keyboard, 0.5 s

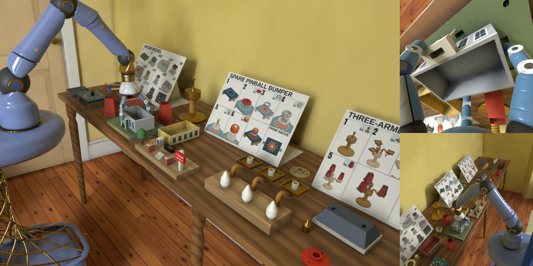R -291 620 1443, 7 99 -11, 40 7 91, 129, tips 0 -75 147, 58 33 149, -65 39 147. Base. Camera 701, 2 44 90, 100 -4 0

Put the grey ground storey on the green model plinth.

> r19 x15 middle 0 -1 0
